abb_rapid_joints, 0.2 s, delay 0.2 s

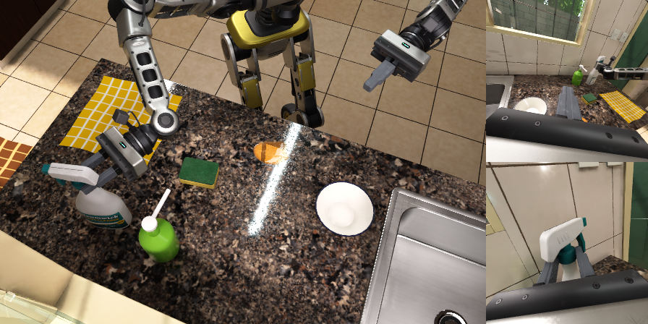R joints -29 121 4 86 -157 71 -65, 480 -697 219, 33 -94 0, -94 -33 0, 32. L joints 110 30 -93 89 136 -20 151, 536 -73 296, 35 -92 -17, -93 -36 0, 0. Torso joints 344. Camera 921 -533 947, -43 19 -88, 39 92 1
T_ROB_R: MoveAbsJ [-29.0,121.3,4.3,85.8,-156.7,71.0,-65.3], vmax, fine, tool0;
T_ROB_R: g_MoveTo 32.3;
T_ROB_L: MoveAbsJ [109.9,30.1,-92.6,88.8,136.0,-20.2,150.9], vmax, fine, tool0;
T_ROB_L: g_MoveTo 0.0;
Set_torso [344.1];

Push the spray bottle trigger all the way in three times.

T_ROB_R: MoveAbsJ [-29.3,122.3,2.7,86.2,-156.4,70.8,-63.3], vmax, fine, tool0;
T_ROB_R: g_MoveTo 0.3;
T_ROB_L: MoveAbsJ [109.9,30.3,-92.6,88.9,136.0,-20.1,150.9], vmax, fine, tool0;
